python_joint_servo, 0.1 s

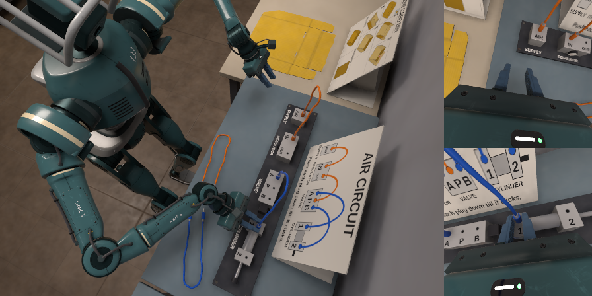R joints 65 41 -89 103 16 -63 82, 584 -158 918, 79 1 -62, 1 -100 -1, 18. L joints 81 87 -98 130 -133 53 -123, 437 347 971, 61 -1 -79, -1 -100 0, 32. Torso joints 437. Base. Camera 604 -342 1836, -22 38 -90, 91 41 -5
right.servo_j([1.135, 0.711, -1.551, 1.795, 0.275, -1.091, 1.431])
right.gripper.move(0.018)
left.servo_j([1.413, 1.515, -1.702, 2.263, -2.317, 0.926, -2.145])
left.gripper.move(0.032)
torso.move(0.437)
base.move(0.000, 0.000, 0.000)

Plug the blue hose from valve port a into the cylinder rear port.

right.gripper.move(0.032)
left.servo_j([1.412, 1.515, -1.702, 2.262, -2.318, 0.925, -2.145])
